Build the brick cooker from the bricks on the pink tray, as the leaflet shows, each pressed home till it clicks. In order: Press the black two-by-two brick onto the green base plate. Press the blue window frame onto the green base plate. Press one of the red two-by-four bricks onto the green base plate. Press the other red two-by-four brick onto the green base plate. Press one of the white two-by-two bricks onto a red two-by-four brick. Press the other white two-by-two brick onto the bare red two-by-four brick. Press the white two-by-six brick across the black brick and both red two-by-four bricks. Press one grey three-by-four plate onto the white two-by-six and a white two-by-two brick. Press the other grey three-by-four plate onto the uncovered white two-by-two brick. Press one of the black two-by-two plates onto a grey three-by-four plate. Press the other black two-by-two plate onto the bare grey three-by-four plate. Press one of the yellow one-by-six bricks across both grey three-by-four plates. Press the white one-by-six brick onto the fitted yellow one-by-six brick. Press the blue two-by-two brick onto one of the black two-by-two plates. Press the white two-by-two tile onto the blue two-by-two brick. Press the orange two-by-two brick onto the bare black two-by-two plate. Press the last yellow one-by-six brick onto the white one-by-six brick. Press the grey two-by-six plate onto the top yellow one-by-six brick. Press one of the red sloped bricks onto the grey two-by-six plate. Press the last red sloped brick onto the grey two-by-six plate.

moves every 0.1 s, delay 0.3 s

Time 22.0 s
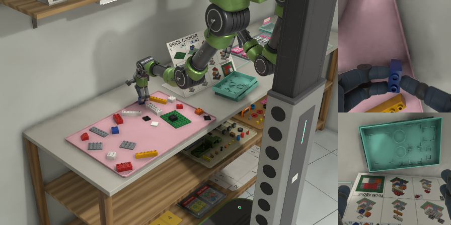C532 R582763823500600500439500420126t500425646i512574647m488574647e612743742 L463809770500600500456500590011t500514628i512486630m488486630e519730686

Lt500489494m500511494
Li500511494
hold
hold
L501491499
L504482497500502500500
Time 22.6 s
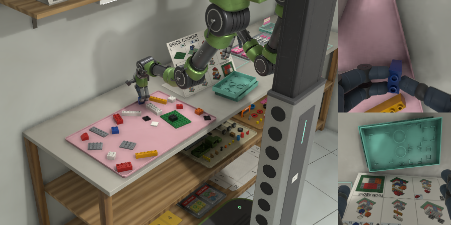C532 R582763823500600500439500420126t500425646i512574647m488574647e612743742 L463809770500600500456500590010t500513628i512486630m488486630e519730686

L516475489499511500500
L531474478499522501500
L544479469498533501500
L551484464498540501500
L553490463497543501500
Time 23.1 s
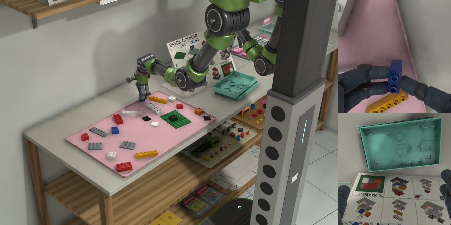C532 R582763823500600500439500420126t500425646i512574647m488574647e612743742 L465804769500600499461500592010t500513628i512486630m488486630e520731684

L554494463496545501500
L554497463496546501500
L553499463496547500500
L554502463496547500500
L553504463496545500500
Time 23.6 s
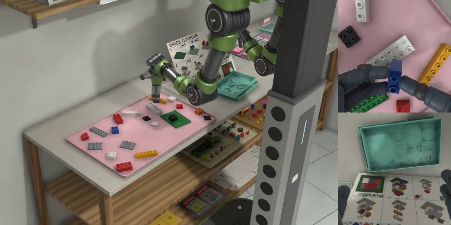C532 R582763823500600500439500420126t500425646i512574647m488574647e612743742 L484799755496600496512504599010t500513628i512486630m488486630e531740669

L549508466496541500500
L543510471496535499500
L531512478497526499500
L521511486498517499500t500489495
L511509491
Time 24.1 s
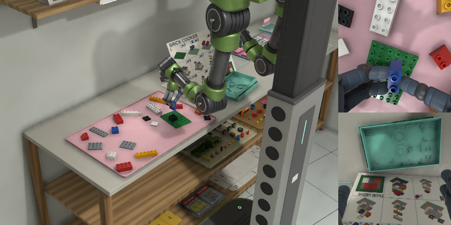C532 R582763823500600500439500420126t500425646i512574647m488574647e612743742 L504800742492600495566509575010t500513628i512486630m488486630e540744658

L505505496499504500500
hold
hold
hold
L499503499502500498500
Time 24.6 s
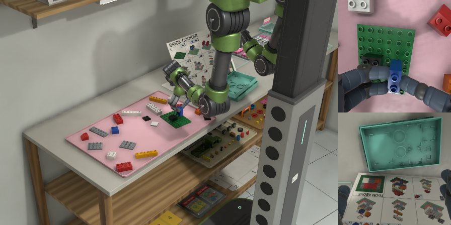C532 R582763823500600500439500420126t500425646i512574647m488574647e612743742 L511804737492599494579511560010t500513628i512486630m488487630e543744654

L499506498503500496500
L499508498503500496500
L499507499
L499505500
L499502501
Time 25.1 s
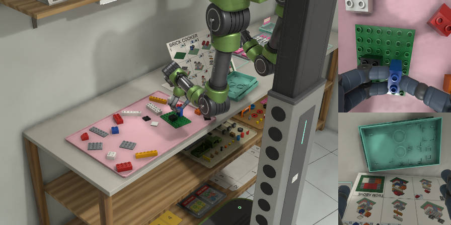C532 R582763823500600500439500420126t500425646i512574647m488574647e612743742 L511805737494600495580508560010t500513628i512486630m488487630e543744654

L499501499
L499500498
L501500497
L502500497
L503500498
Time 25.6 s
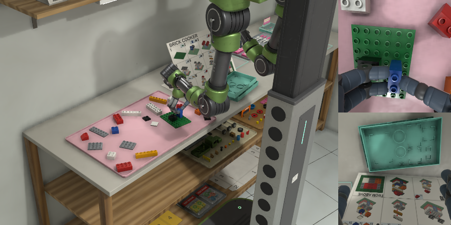C532 R582763823500600500439500420126t500425646i512574647m488574647e612743742 L511807737495600496580506560010t500513628i512486630m488487630e542744654

L503500500
L501500500
L500501500
L499502499
L499504499
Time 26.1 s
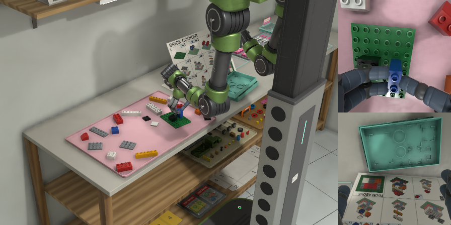C532 R582763823500600500439500420126t500425646i512574647m488574647e612743742 L511807737495600496580506560010t500513629i512487630m488487630e543744654

L500505499
L500507498
L500507498
hold
L500506499
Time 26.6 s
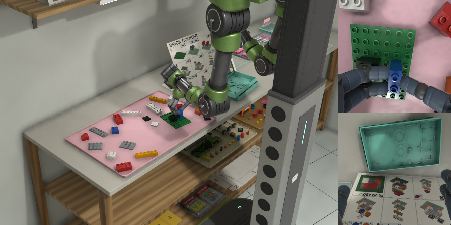C532 R582763823500600500439500420126t500425646i512574647m488574647e612743742 L511808737495600496580506560010t500513629i512487630m488487630e543744654

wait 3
L500502499t500495498i500506498m500506498
L500499499t500499500i500501500m500501500
L500498499t500501500i500499500m500499500
Lt500502500i500497500m500497500
L501497500t500504500i500496500m500496500
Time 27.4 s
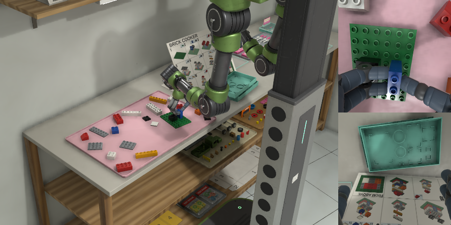C532 R582763823500600500439500420126t500425646i512574647m488574647e612743742 L511808737495600497580506560010t500513628i512486629m488487629e543744654

L501495499
L500488499t500503500
L497481498500499500500t500503500i500498500m500498500
L481477497501490500500i500499501
L463477496501480500500t500505501i500495501m500495501
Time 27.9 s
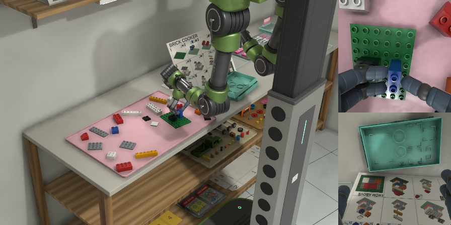C532 R582763823500600500439500420126t500425646i512574647m488574647e612743742 L511807737495600496580506560018t500518629i512483629m488483630e543744654

L446482494502471499500t500513501i500487501m500487501
L437487493502465499500t500514503i500486503m500486503
L433493492502462500500i500489503
L431496492502461500500m500494502
L431498492502461500500
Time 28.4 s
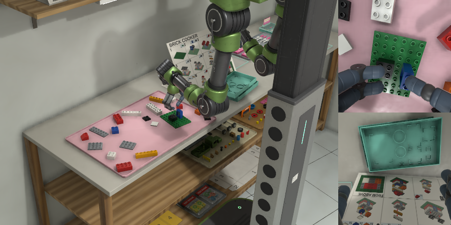C532 R582763823500600500439500420126t500425646i512574647m488574647e612743742 L502800736496600497569505572030t500524629i512477630m488477630e541744654

L430499492502461500500i500499500
L430501492502461501500
L430503491502462501500
L429505491502463501500
L430507492502465501500
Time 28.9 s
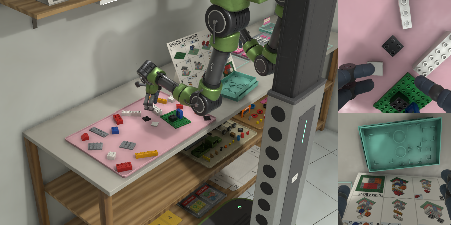C532 R582763823500600500439500420126t500425646i512574647m488574647e612743742 L476798734499600498524502597051t500535632i512467633m488466633e534743658

L435509492502469500500
L444511493502474500500
L459512495501482501500
L474511497501488501500
L487508498
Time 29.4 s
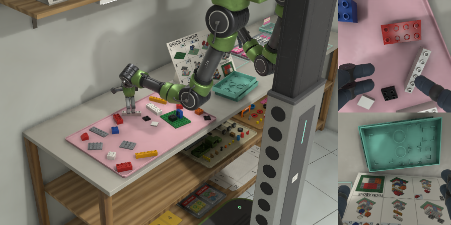C532 R582763823500600500439500420126t500425646i512574647m488574647e612743742 L448801731500600500476500597051t500535632i512466633m488466633e523740663

hold
hold
L500500499
hold
hold
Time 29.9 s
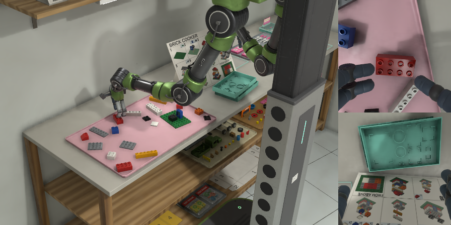C532 R582763823500600500439500420126t500425646i512574647m488574647e612743742 L437805729500600501459499591051t500535632i512466633m488466633e516737665

L501504499
L501509499
L501512499
L500512499
L500510499
L500508499
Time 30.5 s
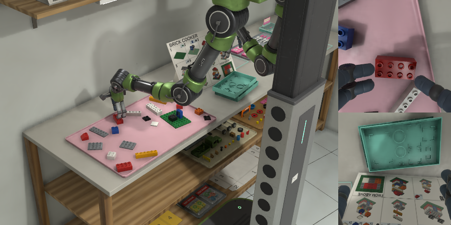C532 R582763823500600500439500420126t500425646i512574647m488574647e612743742 L437806729500600501459499591051t500535632i512466633m488466633e516737665

hold
L501503499t500496498i500504498m500504498
L501502499t500495498m500505498
Li500505498
Lt500497499m500503499
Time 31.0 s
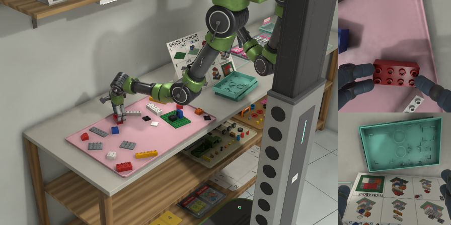C532 R582763823500600500439500420126t500425646i512574647m488574647e612743742 L437810729500600501459499591051t500535632i512466633m488466633e515736666

Lt500494500i500498500m500498500
Lt500497499i500502499m500502499
Lt500495498i500504499m500504499
L501501499t500497498i500506498m500506498
hold
Lt500495498
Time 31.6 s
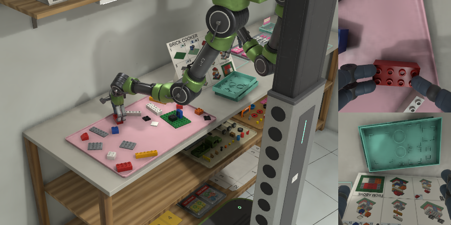C532 R582763823500600500439500420126t500425646i512574647m488574647e612743742 L437810729499600501459498591044t500529630i512468631m488468631e515736666

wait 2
L500491500t500493497i500506498m500506498
L503482500499501500500
L517471503499508500500t500492497i500507498m500507498
L535468506500518500500
L554473509500529500500t500490496i500508498
L566481511500537500500
